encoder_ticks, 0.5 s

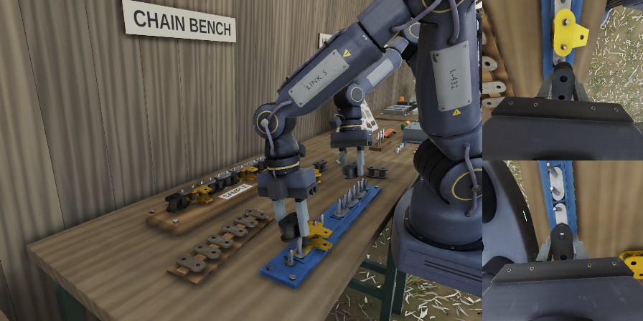R joints -2 35 37 115 -25 54 -29, 315 1 94, -19 20 -96, 98 -4 -20, 36. L joints 35 11 9 114 -29 61 -98, 302 390 83, -20 0 -98, -98 0 20, 36. Torso joints 506. Base. Camera 33 902 397, 59 -76 -28, -79 -61 -2
2021,2443,2471,3354,1760,2661,1713,36,2449,2173,2154,3345,1723,2738,927,36,506,0,0,2048

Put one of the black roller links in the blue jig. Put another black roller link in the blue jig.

2009,2461,2473,3372,1753,2637,1713,0,2449,2172,2153,3345,1722,2737,927,0,507,0,0,2048
